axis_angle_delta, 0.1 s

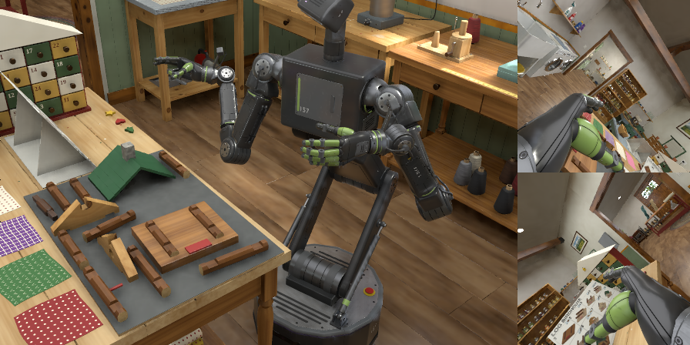R 135 -612 262, 96 -29 7, -30 -94 18, 96, tips 15 -12 123, 24 105 124, 6 106 125, -10 40 67, -21 38 60. L 417 163 366, 23 -97 2, -97 -23 -5, 96, tips 15 12 123, 21 -106 124, 4 -106 125, -13 -107 122, -28 -104 102. Base. Camera 1509 763 1049, -69 -48 -54, -58 82 0

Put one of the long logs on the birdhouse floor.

right position: 0.4 0.5 0.2; rotation: -0.76 0.65 -0.06 0.2; thumb: 0.0 0.0 0.0; index: 0.0 0.0 0.0; middle: -0.1 0.0 0.0; ring: 0.0 0.0 0.0; little: 0.0 0.0 0.0
left position: 0.5 0.6 -0.2; rotation: -0.76 0.65 -0.01 0.3
base: 2.8 3.0 -0.7
